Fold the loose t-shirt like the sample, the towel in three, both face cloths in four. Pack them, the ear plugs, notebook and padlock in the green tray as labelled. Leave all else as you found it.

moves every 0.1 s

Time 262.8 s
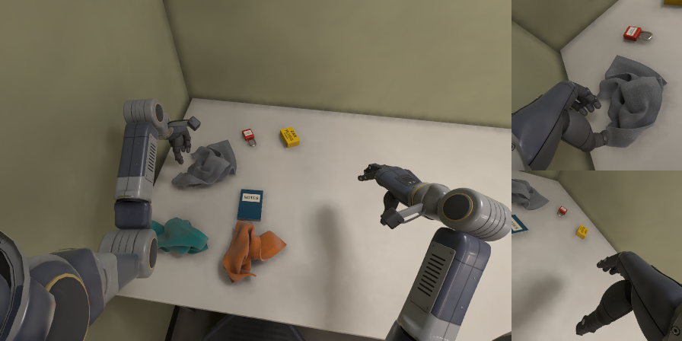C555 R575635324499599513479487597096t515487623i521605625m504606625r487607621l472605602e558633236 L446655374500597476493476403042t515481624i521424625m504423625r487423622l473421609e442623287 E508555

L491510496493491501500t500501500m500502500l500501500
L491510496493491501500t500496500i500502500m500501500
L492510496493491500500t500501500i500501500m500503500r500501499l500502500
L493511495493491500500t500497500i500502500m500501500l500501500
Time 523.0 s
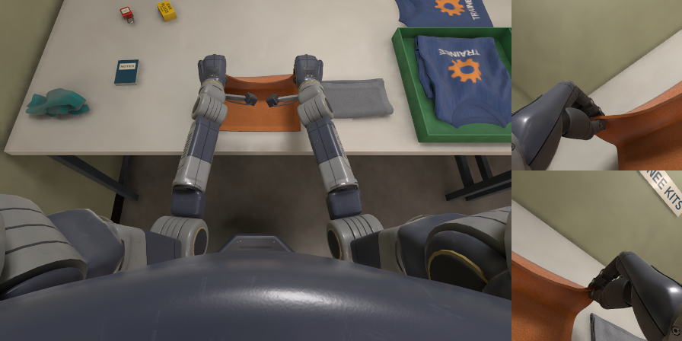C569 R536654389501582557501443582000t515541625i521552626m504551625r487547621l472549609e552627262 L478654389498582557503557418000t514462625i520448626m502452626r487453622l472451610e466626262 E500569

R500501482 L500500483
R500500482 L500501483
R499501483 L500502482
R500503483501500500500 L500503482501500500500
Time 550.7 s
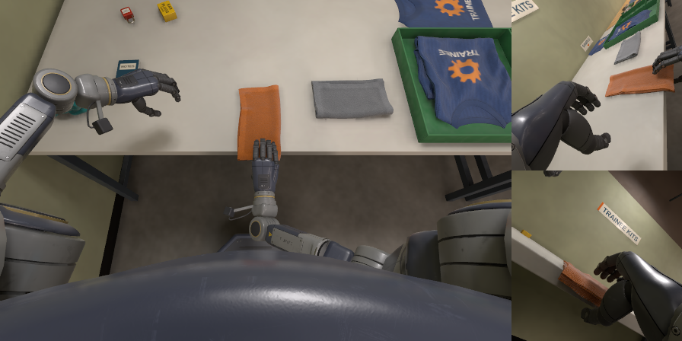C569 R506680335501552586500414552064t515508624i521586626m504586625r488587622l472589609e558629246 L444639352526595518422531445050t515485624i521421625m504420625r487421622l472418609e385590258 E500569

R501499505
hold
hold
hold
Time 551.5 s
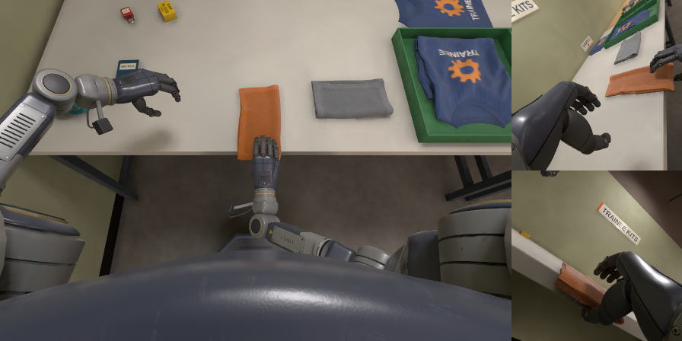C569 R506677336501552586500414552059t515511624i521584626m504585625r488585622l472586609e559629245 L444639352526595518422531445050t515485624i521421625m504420625r487421622l472418609e385590258 E500569

R501490498t500505500m500498500r500495500l500496500
R501490498t501513499i500493500m500495500r500494500l500495500
R501490498t500502500i500499500m500499500
R501491499t500508499i500494499m500496499r500496500l500496500
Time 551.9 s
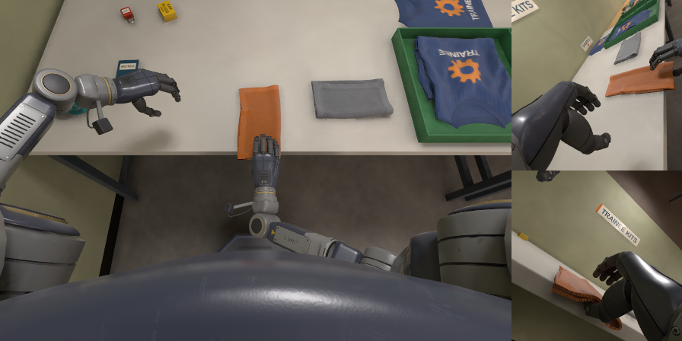C569 R506673335501552586500414552048t515518624i521580626m504582625r488579622l472581609e563628245 L444639352526595518422531445050t515485624i521421625m504420625r487421622l472418609e385590258 E500569

R501492500t500496501i500499500m500497500r499500500l500500501
R500492501t500498500i500498500m500496500r499500500l500500501
R501493501
R501495502t500499500l500499500
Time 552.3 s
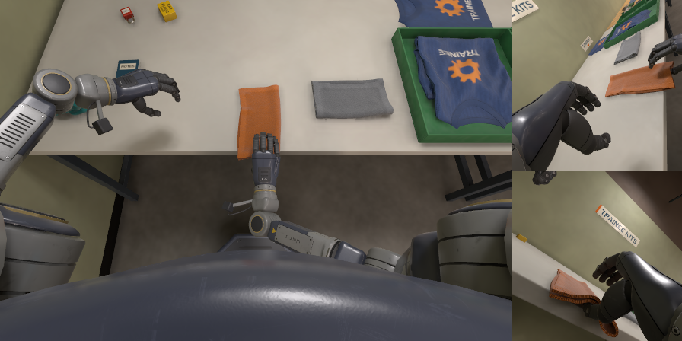C569 R506670336501552586500414552046t515517624i521578625m504578625r487578622l472580610e565628244 L444639352526595518422531445050t515485624i521421625m504420625r487421622l472418609e385590258 E500569

R501497501
hold
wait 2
R501501499t500501500r501495500l500495499
R501502498t500507499i500496500m500498500r501494500
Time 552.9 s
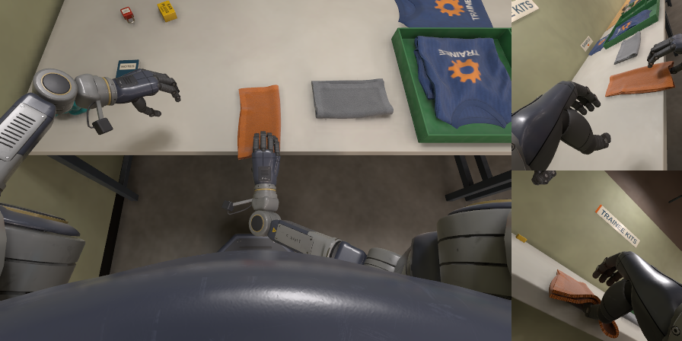C569 R506670336501552586500414552046t515516624i521578625m504577625r487577622l472578609e565628244 L444639352526595518422531445050t515485624i521421625m504420625r487421622l472418609e385590258 E500569

R501502498t500503500i500497500m500497500r500497500l500499500
R501502497t500504500i500495500m500495500r500494500l500495500
R501502498t500503500i500495500m500495500
R501502498t500507500i500491500m500492500r500494500
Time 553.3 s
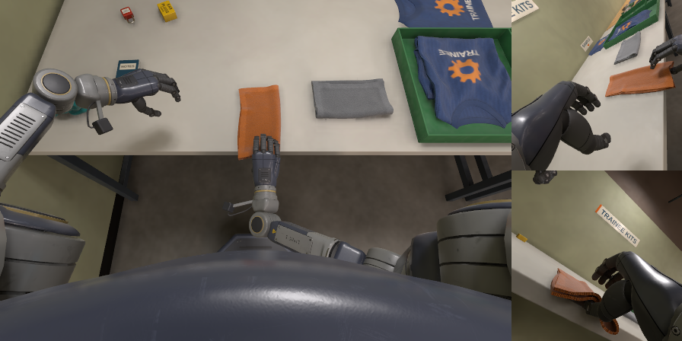C569 R506671336501552586500414552036t515521624i521572625m504572625r488570622l472572609e564628245 L444639352526595518422531445050t515485624i521421625m504420625r487421622l472418609e385590258 E500569

R501502498t500504500i500495500m500495500r500495500l501495500
R500502497t500506500i500495500m500495500r500494500l500495500
R500502498t500503500i500495500m500495500r500495500l500495500
R501502498t500507500i500495500r500494499l500495500
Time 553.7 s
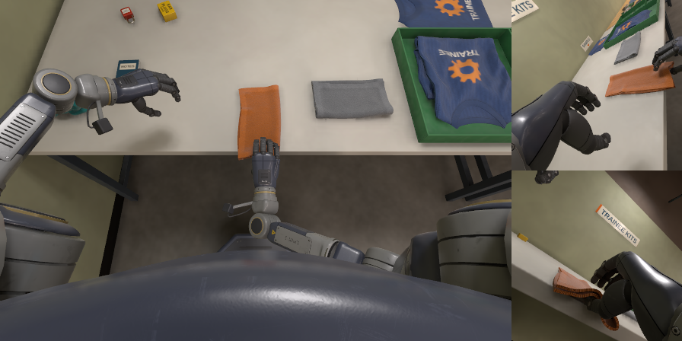C569 R506672335501552586500414552023t515528624i521565625m504565625r488563622l472566609e564628245 L444639352526595518422531445050t515485624i521421625m504420625r487421622l472418609e385590258 E500569

R501502498t500504500i500495500m500495500r500495499l500495500
R501502498t500504500i500495500m500495500r500494500l500495500
R501501498t500504500i500495500m500495500l500495500
R501501498501501500500i500494500m500495500r500495500l500495500
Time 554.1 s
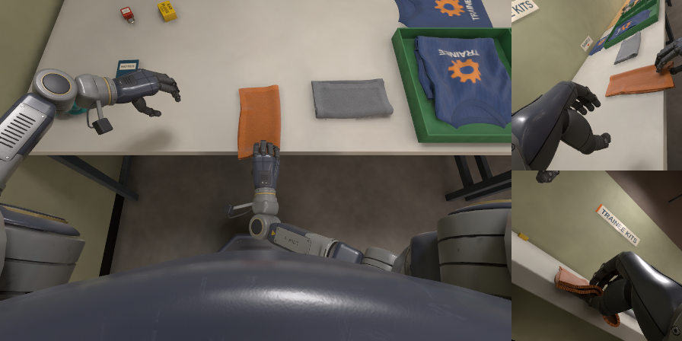C569 R506673335501552586500414552011t515533624i521558626m504559625r488556622l472559609e563628245 L444639352526595518422531445050t515485624i521421625m504420625r487421622l472418609e385590258 E500569

R501501498t500504500i500494500m500495500r500494500l500495500
R500500499500500500500t499504500i500494500m500495500r500495500l501495500
Rt499505500i500493499m500495500r500495500l501495500
Rt500506500i500493498m500495500r500496500l500495500
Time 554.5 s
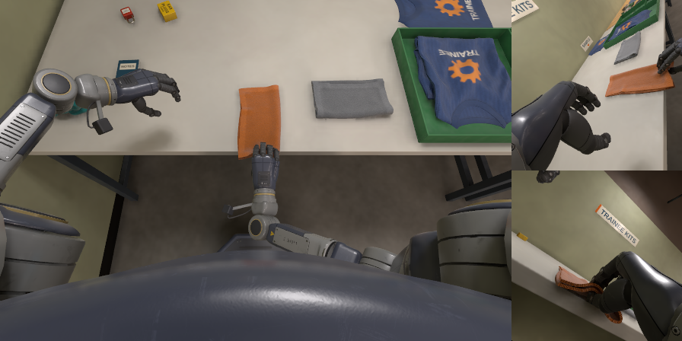C569 R506674334501551586501414551004t515535625i521553626m504554626r488550622l473553609e563628245 L444639352526595518422531445050t515485624i521421625m504420625r487421622l472418609e385590258 E500569

Rt500508499i500493498m500494499l500496500
Rt500506499i499496499m500495499
R501500499t501518494i498490496m500495497
Rt503529489i498484494m501492496
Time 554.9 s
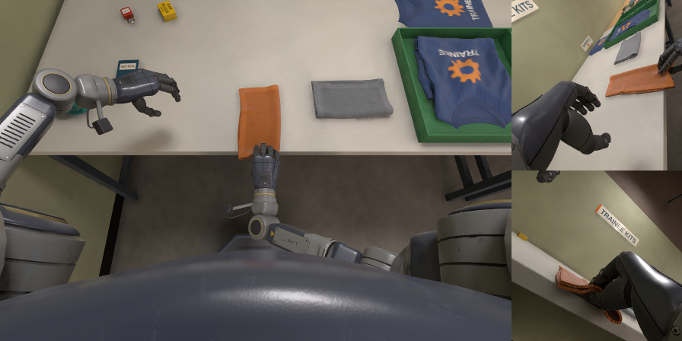C569 R506674334501551586501414551002t515535626i521552626m504552627r488547622l472549609e563628245 L444639352526595518422531445050t515485624i521421625m504420625r487421622l472418609e385590258 E500569

Rt504535484i498481491m501490494
hold
Ri495482492
hold
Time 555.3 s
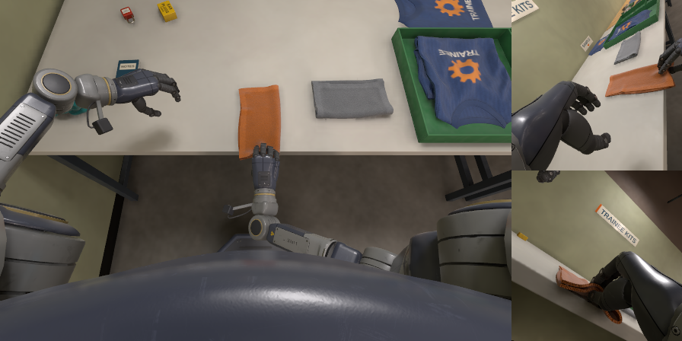C569 R506674334501551586501414551000t514538625i522552626m504552626r488547622l472549609e563628245 L444639352526595518422531445050t515485624i521421625m504420625r487421622l472418609e385590258 E500569

hold
hold
R501496501498500500500
R501492502496500500500
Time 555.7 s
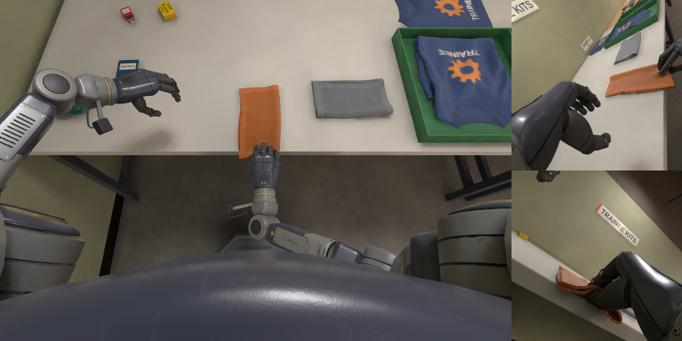C569 R506673335501552585501415552000t514537625i522551626m504552626r488547622l472549609e564628245 L444639352526595518422531445050t515485624i521421625m504420625r487421622l472418609e385590258 E500569

R501487504494500500500
R501484506493500500500
R501484507492500500500
R501485508492500500500
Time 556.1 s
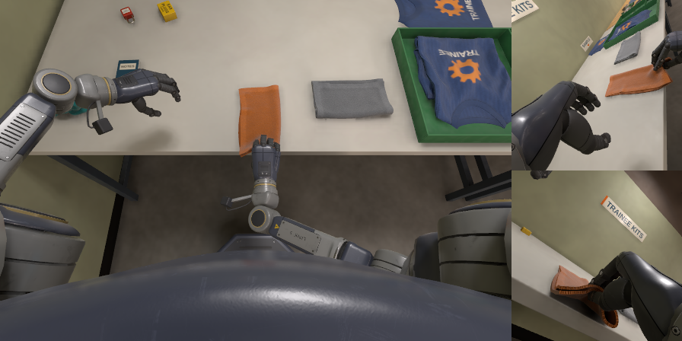C569 R506668337501561579500421561000t514537625i522550626m504552626r488547622l472549609e568628244 L444639352526595518422531445050t515485624i521421625m504420625r487421622l472418609e385590258 E500569

R501484509492500500500
R501485509491500500500
R501486510491500501500
R501486511492500501500m501490495
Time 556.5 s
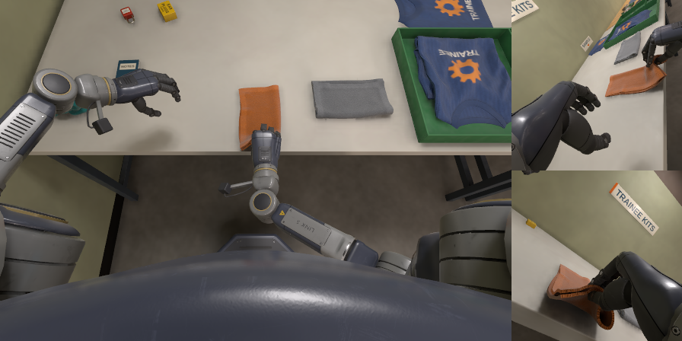C569 R506662342501571570501430571000t514537625i522550626m504552626r488547622l472549609e569627242 L444639352526595518422531445050t515485624i521421625m504420625r487421622l472418609e385590258 E500569

R501486512492500500500
R501487513492500500500
R501488513492500500500
R500489513491500500500
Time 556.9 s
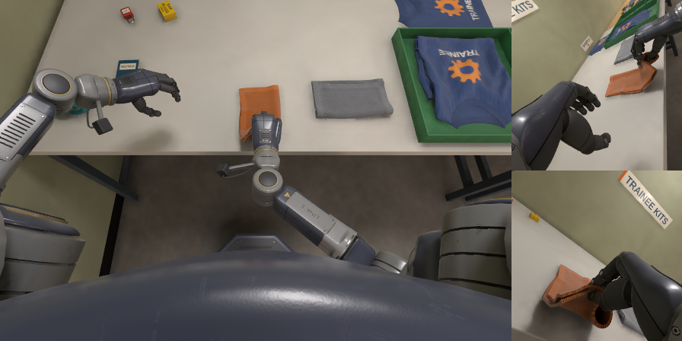C569 R506657347501580560501440580000t514537625i522550626m504552626r488547622l472549609e565628242 L444639352526595518422531445050t515485624i521421625m504420625r487421622l472418609e385590258 E500569

R501490514491500500500
R501492514491499500500
R501493515491500500500
R501493515491500500500
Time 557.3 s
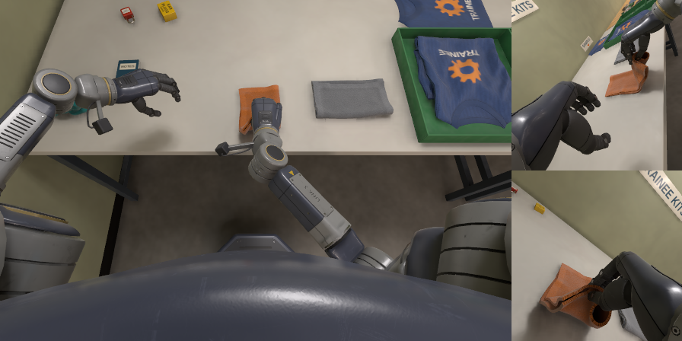C569 R506654354501587548501452587000t514537625i522550626m504552626r488547622l472549609e557629245 L444639352526595518422531445050t515485624i521421625m504420625r487421622l472418609e385590258 E500569

R501493516491500500500
R501494516491500500500
R501496513493500500500
R501498509495500500500e481498508
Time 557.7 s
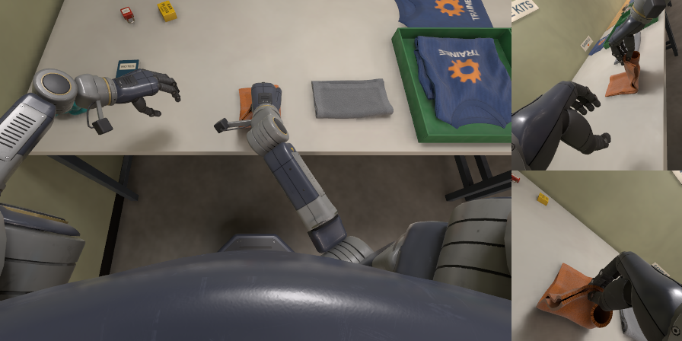C569 R506652360501593537501463593000t514537625i522550626m504551626r488547622l472549609e547628250 L444639351526595518422531445050t515485624i521421625m504420625r487421622l472418609e386590258 E500569

R501498504
hold
R502499499500500500500
hold
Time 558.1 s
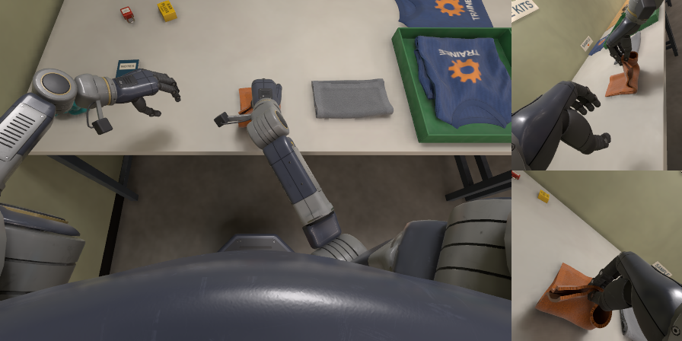C569 R506651361500594534501466594000t514537625i522550626m504551626r488547622l472549609e544628251 L444639351526595518422531445050t515485624i521421625m504420625r487421622l472418609e385590258 E500569

hold
hold
hold
hold
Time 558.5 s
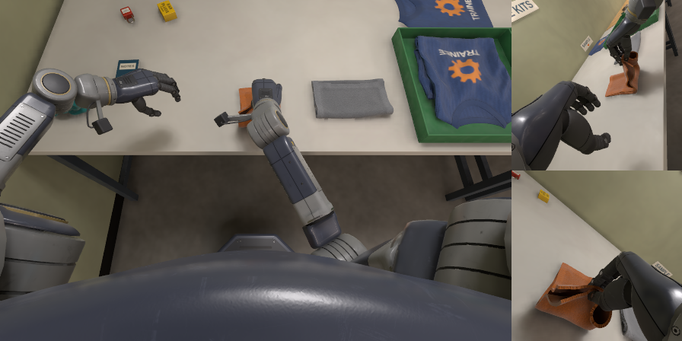C569 R507651361500594534501466594000t514537625i522550626m504551626r488547622l472549609e544628251 L444639351526595518422531445050t515485624i521421625m504420625r487421622l472418609e385590258 E500569

hold
hold
hold
hold
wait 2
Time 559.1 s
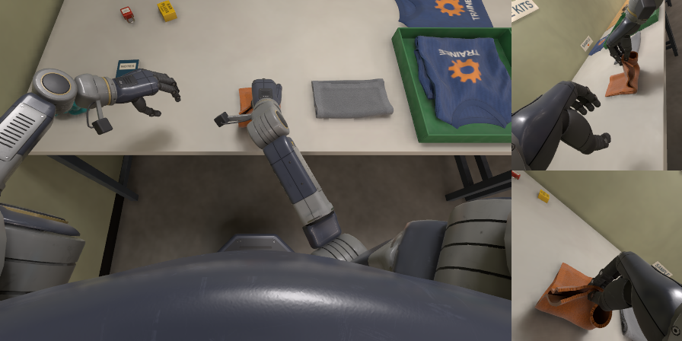C569 R506651361500594534501466594000t514537625i522550626m504551626r488547622l472549609e544628251 L444639351526595518422531445050t515485624i521421625m504420625r487421622l472418609e385590258 E500569

R501497500499500500500
R501495501497500500500
R501493502495500500500
R501492502495500500500
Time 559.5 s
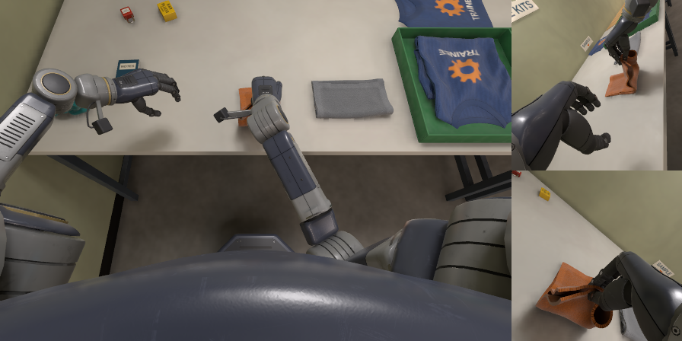C569 R507650362501595530500470595000t514537625i522550626m504551626r488547622l472549609e541627253 L444639351526595518422531445050t515485624i521421625m504420625r487421622l472418609e385590258 E500569

R500491503494501501500
R501491503494501501500
R501493502495500500500
R501494501497500500500
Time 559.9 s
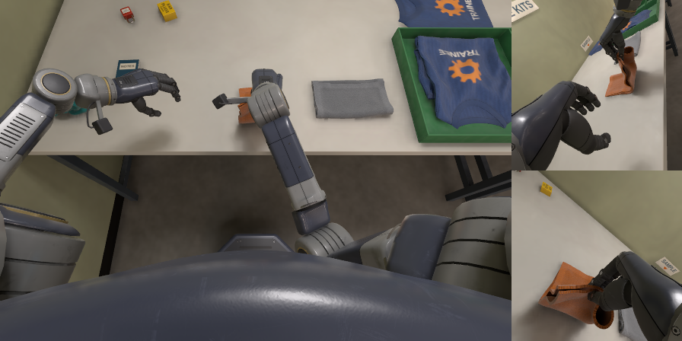C569 R506647363500597522501478597000t514537625i522550626m504551626r488547622l472549609e536626257 L444639351526595518422531445050t515485624i521421625m504420625r487421622l472418609e386590258 E500569

hold
R501498499499500500500
R501499499
hold
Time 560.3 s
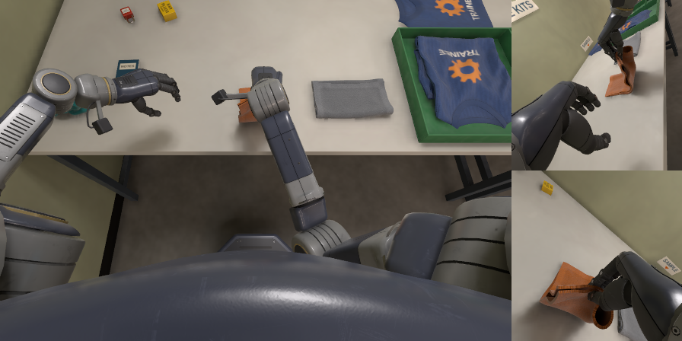C569 R506646363500598520501480598000t514537625i522550626m504551626r488547622l472549609e535625258 L444639351526595518422531445050t515485624i521421625m504420625r487421622l472418609e385590258 E500569

hold
hold
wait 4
R501500503499500500500
R501501507498500500500
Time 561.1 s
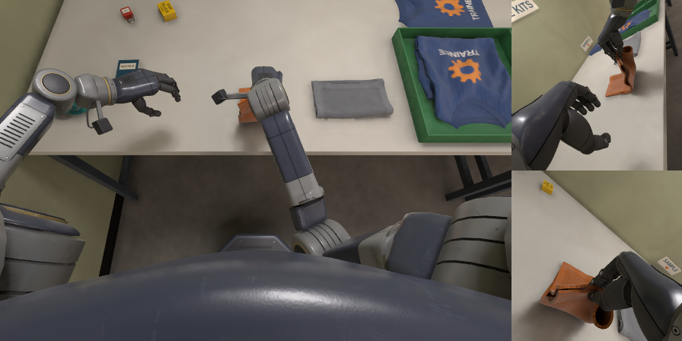C569 R506646364500598520501480598000t514537625i522550626m504551626r488547622l472549609e534625258 L444639351526595518422531445050t515485624i521421625m504420625r487421622l472418609e385590258 E500569

R501502512496500500500
R502503516494500500500
R502504517494500500500
R502504516494500500500
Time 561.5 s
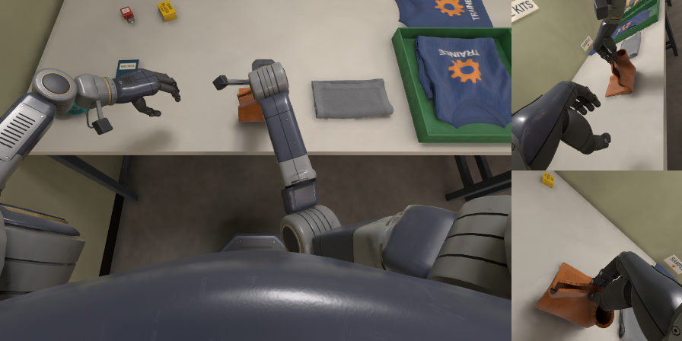C569 R507648370500599512501488599000t514537625i522550626m504551626r488547622l472549609e529621266 L444639351526595518422531445050t515485624i521421625m504420625r487421622l472418609e386590258 E500569

R501504515494500500500
R501505515494500500500
R501506514495500500500
R501507514495500500500
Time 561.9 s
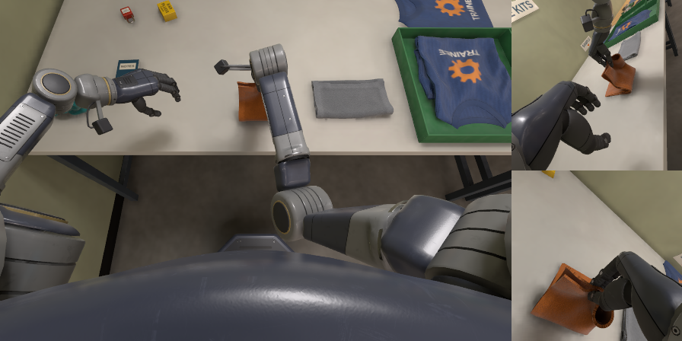C569 R507650377500600503501497600000t514537625i522550626m504551626r488547622l472549609e524616275 L445639351526595518422531445050t515485624i521421625m504420625r487421622l472418609e385590258 E500569

R501509514495500500500
R501510514496500501500
R501510513496500501500
R501511512495500500500
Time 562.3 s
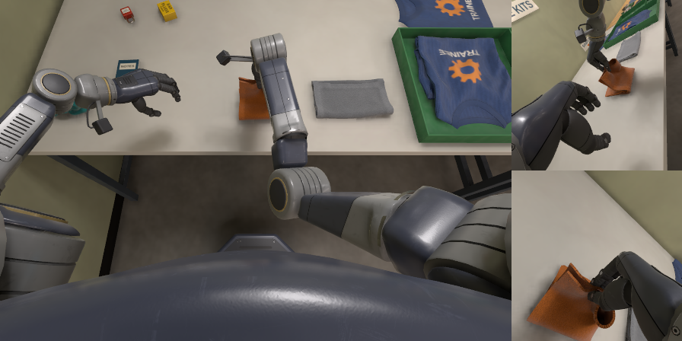C569 R507655383500600495501505600000t514537625i522550626m504551626r488547622l472549609e523611283 L445639351526595518422531445050t515485624i521421625m504420625r487421622l472418609e385590258 E500569

R501511511495500500500
R501512509496500500500
R501513508496500500500
R501513507496500500500
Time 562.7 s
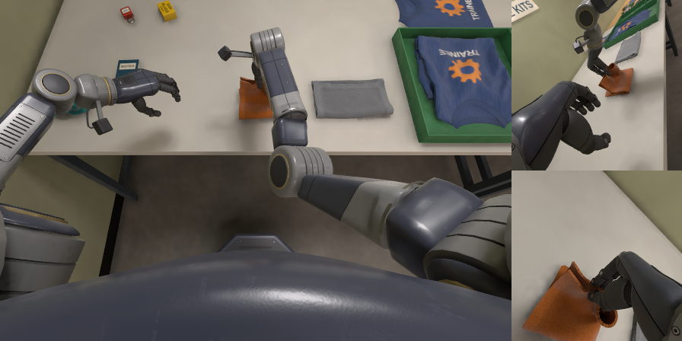C569 R507661388500599487501513599000t514537625i522550626m504551626r488547622l472549609e523606291 L445639351526595518422531445050t515485624i521421625m504420625r487421622l472418609e385590258 E500569

R501514506496500500500
R501515506495500500500
R501512504496500500500
R501508502498500501500
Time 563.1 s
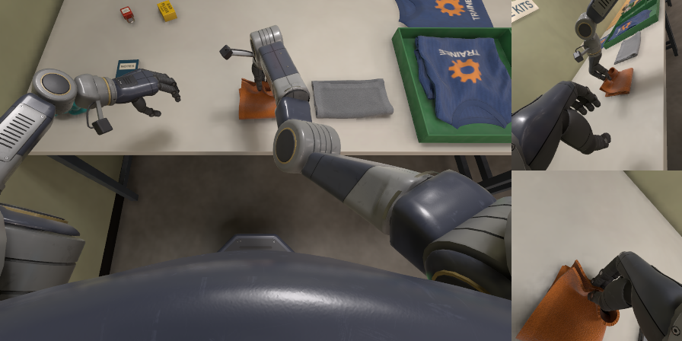C569 R507667390500598480501520598000t514537625i522550626m504551626r488547622l472549609e526599299 L445639351526595518422531445050t515485624i521421625m504420625r487421622l472418609e385590257 E500569

R501504500
R501500499
hold
hold
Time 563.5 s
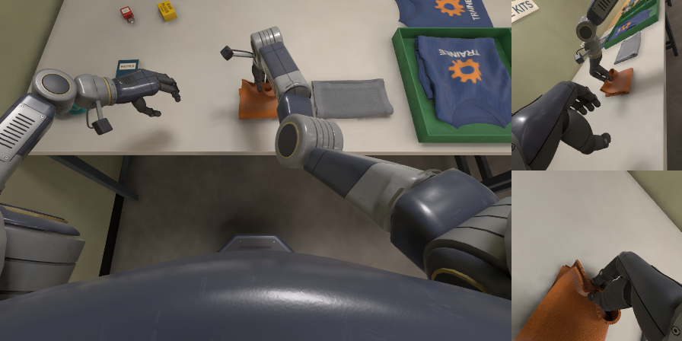C569 R507669391500598480501520598000t514537625i522550626m504551626r488547622l472549609e526598300 L444639351526595518422531446050t515485624i521421625m504420625r487421622l472418609e385590257 E500569

hold
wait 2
R501499497
hold
R501499498
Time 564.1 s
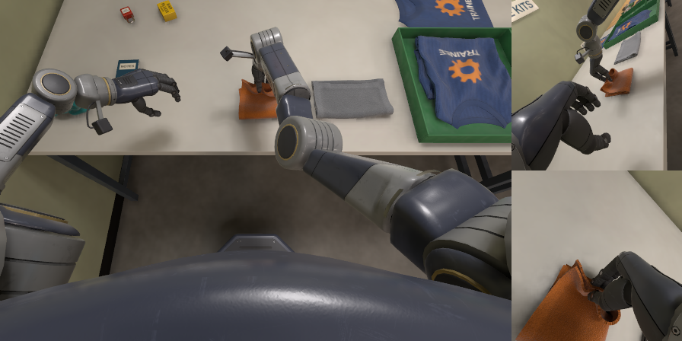C569 R507669390500598480501520598000t514537625i522550626m504551626r488547622l472549609e526599300 L445639351526595518422531445050t515485624i521421625m504420625r487421622l472418609e385590257 E500569

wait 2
R502499499t504533485
R502500499501500500500t503528488i497486493m500493496r500501500l500501500
R501500499502500500500t502512495i499501499m500501498r500508500l499506500
R501500499502500500500t501504498i499502499m500502499r500507500l499506500
